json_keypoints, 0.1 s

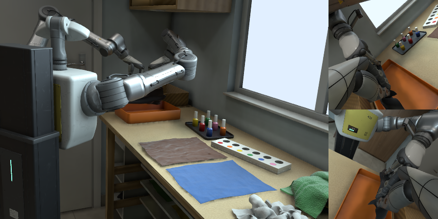R 652 -84 185, 0 0 -100, -65 76 0, 0, tips 17 40 135, 25 54 136, 7 54 137, -12 52 131. L 580 -4 184, 0 0 -100, -66 75 0, 0, tips 17 -42 135, 26 -55 136, 6 -54 137, -11 -51 132. Base. Camera -910 -1016 517, 84 47 -25, 50 -86 5
{"right": {"points": [652.5, -83.5, 305.1, 658.9, -91.5, 185.1, 645.8, -76.4, 185.1], "thumb": [16.7, 40.3, 135.4], "index": [25.4, 54.1, 135.7], "middle": [6.6, 54.4, 136.8], "ring": [-11.6, 51.7, 131.5]}, "left": {"points": [579.5, -4.6, 304.2, 573.0, 3.3, 184.2, 586.1, -11.8, 184.2], "thumb": [17.1, -42.3, 135.2], "index": [26.2, -54.6, 135.6], "middle": [6.4, -54.1, 136.8], "ring": [-11.2, -50.9, 131.6]}, "base": [0.0, 0.0, 0.000]}

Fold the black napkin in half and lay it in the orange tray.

{"right": {"points": [638.1, -82.4, 329.3, 643.4, -91.1, 209.3, 632.1, -74.5, 209.3], "thumb": [18.7, 60.1, 128.5], "index": [22.6, 44.9, 131.5], "middle": [5.8, 46.9, 133.2], "ring": [-11.5, 51.9, 131.4]}, "left": {"points": [575.5, 4.0, 327.5, 569.4, 13.6, 207.7, 580.6, -3.0, 207.4], "thumb": [18.9, -60.0, 128.3], "index": [23.2, -46.1, 132.5], "middle": [5.8, -47.0, 133.2], "ring": [-11.2, -51.6, 131.5]}, "base": [0.0, 0.1, 0.000]}
